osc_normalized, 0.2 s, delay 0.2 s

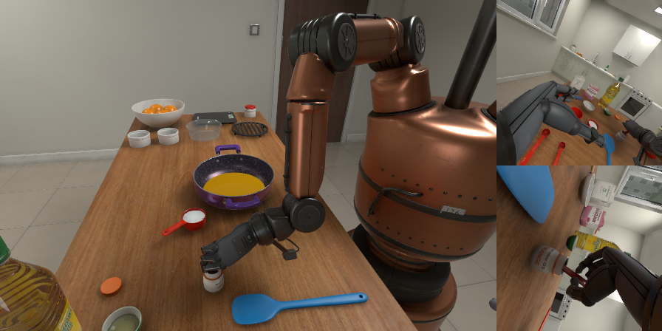R 579 -344 72, 10 -81 -57, 99 4 12, 4, tips 14 26 91, 16 48 92, 5 37 56, -8 35 50. L 576 72 210, -5 -98 -18, -100 5 0, 81, tips 13 10 103, 18 -89 104, 3 -89 105, -11 -90 102. Camera 853 -67 501, -73 -48 -49, -56 83 2

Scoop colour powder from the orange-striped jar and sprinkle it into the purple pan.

[-0.001, -0.001, -0.003, 0.058, -0.015, -0.005, 0.99, 0.000, 0.000, 0.000, 0.000, 0.000, 0.000, 0.000, 0.000, 0.000, 0.000, 0.000, 0.000, 0.000, 0.000, 0.000, 0.000, 0.000, 0.000, -1.00, 0.000, 0.000, 0.000, 0.000, 0.000, 0.000, 0.000, 0.000, 0.000, 0.000, 0.000, 0.000]
